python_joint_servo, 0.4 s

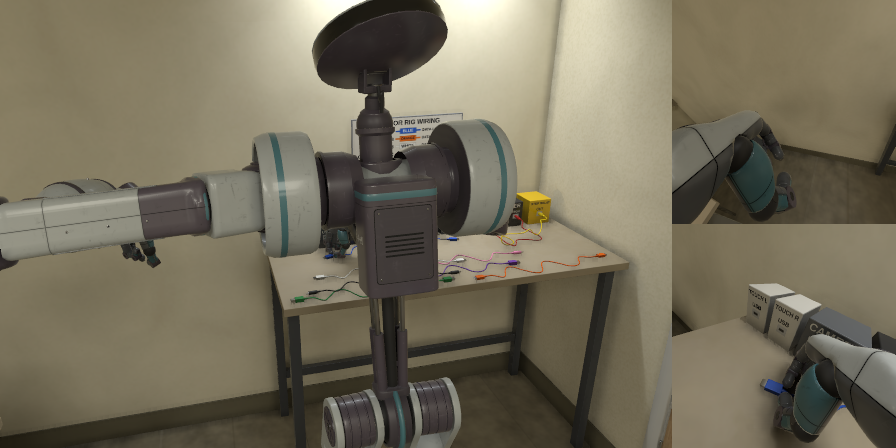R joints 65 33 -70 76 62 -43 24, 805 -79 -1, -9 24 -97, 94 35 0, 1, tips 24 42 133, 27 72 135, 9 54 93. L joints 90 109 -95 136 46 -55 88, 430 516 218, 16 -20 -97, -78 -63 0, 11, tips 24 -36 134, 26 -81 135, 8 -54 93. Torso joints 556. Base. Camera -950 306 817, 91 -21 -36, -23 -97 -2
right.servo_j([1.137, 0.578, -1.222, 1.324, 1.087, -0.755, 0.426])
right.gripper.move(0.001)
right.move_thumb(0.024, 0.042, 0.133)
right.move_index(0.027, 0.072, 0.135)
right.move_middle(0.009, 0.054, 0.093)
left.servo_j([1.567, 1.898, -1.660, 2.380, 0.797, -0.959, 1.527])
left.gripper.move(0.011)
left.move_thumb(0.024, -0.036, 0.134)
left.move_index(0.026, -0.081, 0.135)
left.move_middle(0.008, -0.054, 0.093)
torso.move(0.556)
base.move(0.000, 0.000, 0.000)

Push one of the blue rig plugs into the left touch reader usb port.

right.servo_j([1.137, 0.577, -1.222, 1.323, 1.087, -0.754, 0.425])
right.gripper.move(0.000)
right.move_thumb(0.025, 0.048, 0.130)
right.move_index(0.029, 0.066, 0.132)
right.move_middle(0.009, 0.054, 0.089)
left.move_thumb(0.024, -0.035, 0.134)
